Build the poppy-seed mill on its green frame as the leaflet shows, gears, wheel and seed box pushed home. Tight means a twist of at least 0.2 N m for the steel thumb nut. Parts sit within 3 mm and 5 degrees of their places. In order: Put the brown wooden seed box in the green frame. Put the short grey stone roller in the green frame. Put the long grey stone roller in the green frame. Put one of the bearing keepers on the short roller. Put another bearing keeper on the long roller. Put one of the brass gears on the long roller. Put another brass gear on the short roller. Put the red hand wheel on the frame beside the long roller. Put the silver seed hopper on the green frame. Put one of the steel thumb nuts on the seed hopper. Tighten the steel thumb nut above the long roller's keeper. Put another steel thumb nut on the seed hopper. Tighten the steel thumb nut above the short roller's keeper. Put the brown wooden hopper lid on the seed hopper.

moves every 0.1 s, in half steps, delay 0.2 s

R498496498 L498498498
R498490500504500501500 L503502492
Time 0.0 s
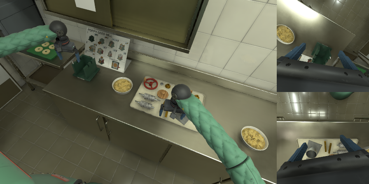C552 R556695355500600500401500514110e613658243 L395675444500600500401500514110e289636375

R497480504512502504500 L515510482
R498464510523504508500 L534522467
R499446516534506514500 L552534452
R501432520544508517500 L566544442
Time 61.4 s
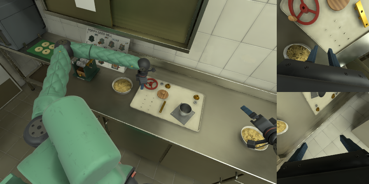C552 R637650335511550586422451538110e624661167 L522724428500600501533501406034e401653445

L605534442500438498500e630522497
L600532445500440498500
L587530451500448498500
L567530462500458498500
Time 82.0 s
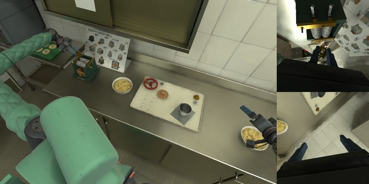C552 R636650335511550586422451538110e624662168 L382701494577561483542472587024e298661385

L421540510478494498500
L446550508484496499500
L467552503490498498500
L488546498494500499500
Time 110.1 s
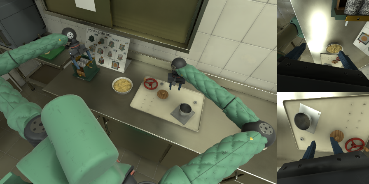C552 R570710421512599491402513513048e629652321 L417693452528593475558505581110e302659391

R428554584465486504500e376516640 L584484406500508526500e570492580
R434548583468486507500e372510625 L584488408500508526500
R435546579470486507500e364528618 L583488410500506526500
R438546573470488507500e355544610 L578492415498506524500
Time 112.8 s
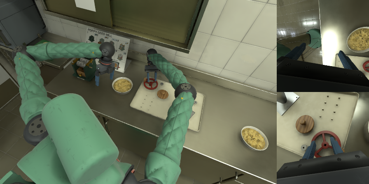C552 R539737460508582444401500486048e572664371 L454689411485596475560529575110e338653424

R499540496
R501538496
R501524496500500500460
R501510496500500500460
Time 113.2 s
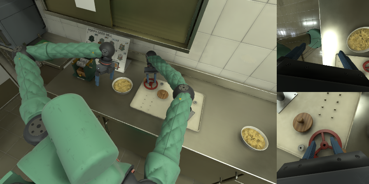C552 R539744460509582443401500485048e570669372 L454689411485596475560529575110e338653424

R501506496502498500460
R501502496502500500466
R501502496500500500500
hold
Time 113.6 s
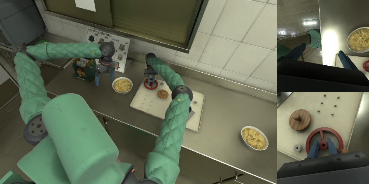C552 R539746460509582443401500485029e570670372 L454689411485596475560529575110e338653424

hold
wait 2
R501494496
R501482496
R497458495500504498500
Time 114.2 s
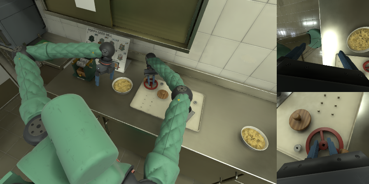C552 R539746460509582443401500485029e569670372 L454689411485596475560529575110e338653424

R490438496503514494500
R472430498504536486500
R451438500505558479500e465468517
R435450504505576470500e456464519
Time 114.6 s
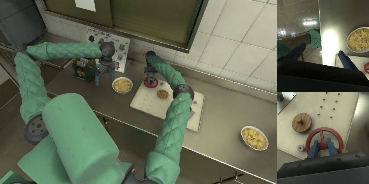C552 R537738460507582443400503492029e571665372 L454689411485596474560529575110e338653424

R426456506503588466500
R428466505499590467500
R430468505497588469500
R428470505493590470500
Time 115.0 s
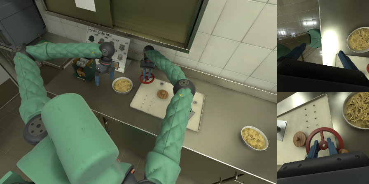C552 R523728462493583445415524547029e568657373 L454689411485596474560529575110e338653424

R424470506491594470500
R418472505485600469500
R416472507481600469500
R420476507474598472500
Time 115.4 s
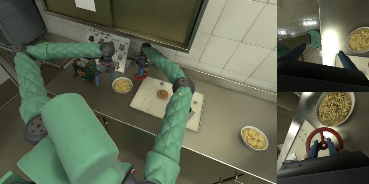C552 R507723464476583450471543586029e567654374 L454689411485596475560529575110e338653424

R422476508472598473500e463494514
R422478506467596476500e466494513
R420476507463596478500e464494512
R422480508459594479500e461500514
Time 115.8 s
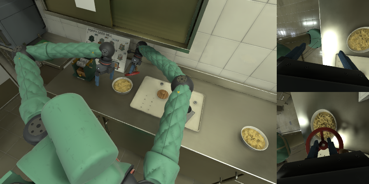C552 R490719466460581457541558570029e564649374 L454689411485596475560529575110e338653424

R422482508455592481500e459500514
R422484508450590484500e460500512
R424484508448588485500
R422486508445588487500
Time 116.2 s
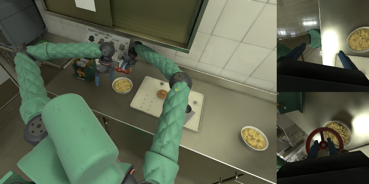C552 R473715468444575465579561507029e560645376 L454689411485596475560529575110e338653424

R422488508441586490500
R424490508438582494500
R424492508434580495500e451506514
R422492508429578499500e449504512
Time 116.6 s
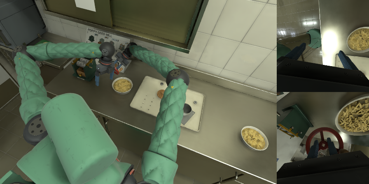C552 R458713470433569474569545443029e556643376 L454689411485596474560529575110e338653424

R422494508427578500500
R424496508427572502500
R426496508426568506500
R432500507430562509500
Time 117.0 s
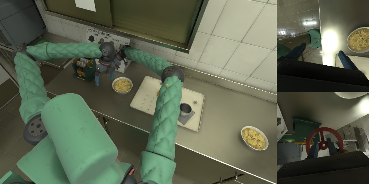C552 R439713473420558485515496401029e548639378 L454689411485596475560529575110e338653424

R440504507440552509500
R455506505454538507500
R465506502466528507500
R480504501479518505500
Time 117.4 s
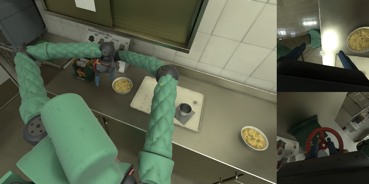C552 R425714475413548495477450417029e542641380 L454689411485596475560529575110e339653424

R490502498e478532509
Re483530507
R500498498500500500500
hold
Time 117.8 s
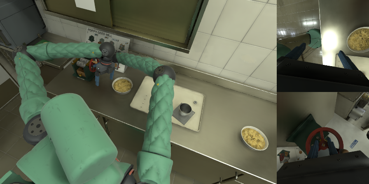C552 R421716476411546498470439427029e540643380 L454689411485596475560529575110e339653424

hold
R501504496504500501500
R499514496511500498500
R499530496515500496500
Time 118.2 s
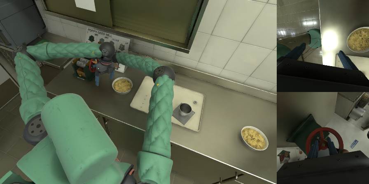C552 R421716476411546498470439427029e540643381 L454689411485596475560529575110e339653424

R497536495517500495500
R495534495513500496500
R494524497509500497500
R494512499
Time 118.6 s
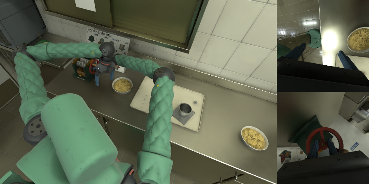C552 R421723476413549503469448421029e540646381 L454689411485596475560529575110e339653424

R496502499 L501496496
R498496498
hold
hold
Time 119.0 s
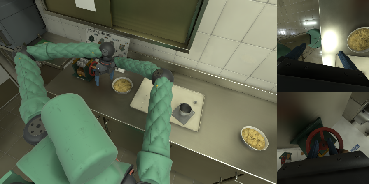C552 R419726476413550504468450420029e539647381 L454689411485596475560529575110e339653424

R498494498
R494494499
R490496498
R490496500502500500500
R492496501
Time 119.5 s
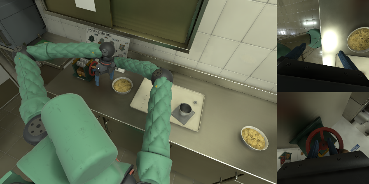C552 R418726477413550504468450420029e538648382 L454689411485596475560529575110e339653424

R490496500e475526506
R489496502e475530506
R489496502e477536506
R490496500e479534505
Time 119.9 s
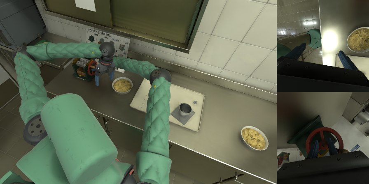C552 R416726477413550504468451419029e536649382 L454689411485596475560529575110e339653424

R492496501e475528506
R490496500e473528506
R489496502
R492496501
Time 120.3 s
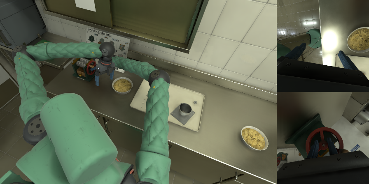C552 R414726478413550504468450419029e535651382 L454689411485596475560529575110e339653424

R496496499
hold
hold
R500496498500500498513
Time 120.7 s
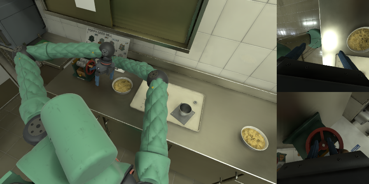C552 R412726479413550504468450419029e533652383 L454689411485596475560529575110e339653424

hold
R500496498500500500500
R501498496
R503496494
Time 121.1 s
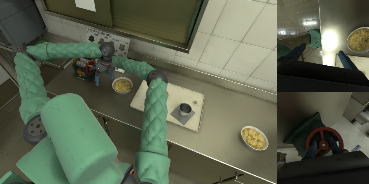C552 R412726479414550504468451419042e533652383 L454689411485596475560529575110e339653424

R511494492
R524492488504498501500
R545490475511494498500
R561486459521486495500
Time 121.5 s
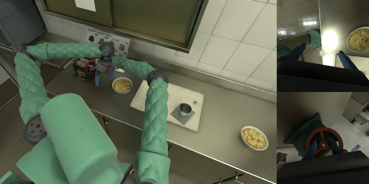C552 R414726478413550504468451419042e536651382 L454689411485596475560529575110e339653424

R581482438538472492500
R590480421551460488540
R597478412559454485540
R598476408563448486540
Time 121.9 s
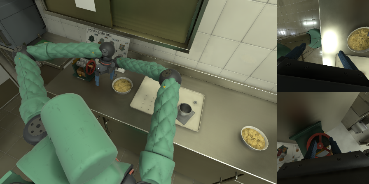C552 R430723466416554502482476405042e555643377 L454689411485596475560529575110e339653424

R600478409563446488540
R598478410561444488532
R600478407561442488500
R600476409556442489500
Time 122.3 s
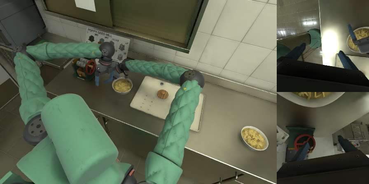C552 R451719447422563498520521404110e578635366 L454689411485596475560529575110e338653424

R602478407556438489500
R602478407556438491500
R602476405554436492500
R602476407552434492500 L505498497500502500500
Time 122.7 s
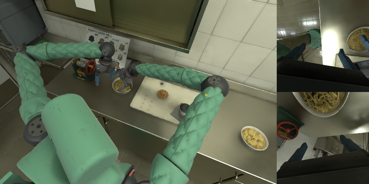C552 R471715428429570494557553437110e599631351 L454689411485596474560529575110e338653424

R602478407550434492500 L515500496500504498500
R602478407550432494500e578514419 L529504495503510494500
R600478409546432493500 L548510492503516492500
R602476407545430495500 L571516489506522489500
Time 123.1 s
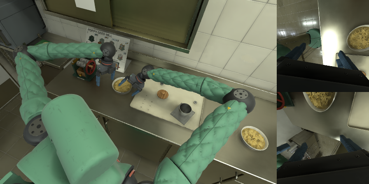C552 R493710409437577490578563493110e617631333 L457690411486596476563528573110e340653425

R602478409543428497500 L595522487508530485500
R602480409541428496500e564528405 L612526484509536483500
R602478409539428496500e556522404 L622528483509540483500
R600476409537426498500e553522399 L624528484511542484500
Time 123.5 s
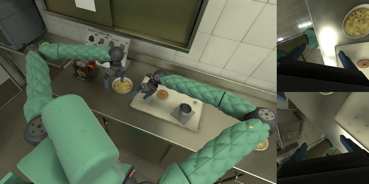C552 R514706390446583487567552552110e633635310 L476695409491598483579518558110e358656434

R600476409535424499500 L625530482513542482500
R600476409533424499500 L625530482515542484500
R602476407533422499500e538528389 L628530482515542484500e627518527
R602478407530422501500e530520387 L630530483514542486500e626516520
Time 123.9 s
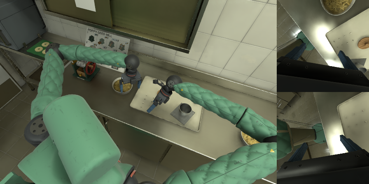C552 R535701371455588483528532591110e644640287 L502702405498600492595504532110e383659442

R598476408526424500500e524520390 L626528486516542486500e621516514
R599476411524422502500e520524388 L624528486518542487500e622518508
R600474409524420502500e515526383 L626528484518542489500e625516504
R598476408522420504500e506524389 L624530486518542491500e622514497
